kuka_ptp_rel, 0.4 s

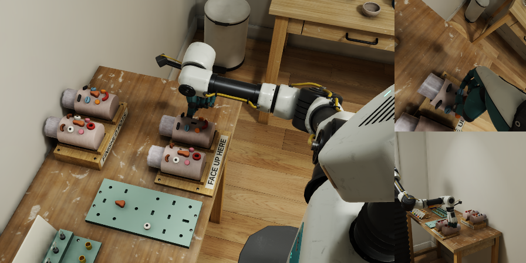R joints 2 53 86 43 -90 89, 363 -550 88, 2 47 -88, -2 -88 -47, 6, tips 18 32 106, 18 62 108, 7 45 64, -10 43 57, -22 41 52. Torso joints 446. Base. Camera 140 286 1107, 15 -60 -78, -97 -25 1

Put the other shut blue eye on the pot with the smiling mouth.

PTP_REL {A1 -0.45, A2 -0.50, A3 -0.18, A4 -0.11, A5 1.56, A6 -1.74}
GRIP(2.6)
